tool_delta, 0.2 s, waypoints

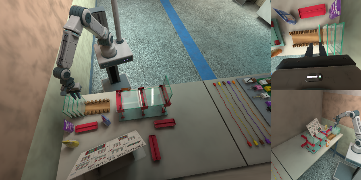R -421 760 412, 3 98 -17, -99 0 -14, 20. Base. Camera 1825, -1 85 53, 100 1 0

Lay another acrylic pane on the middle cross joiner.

R495519521500500500500 B500500500
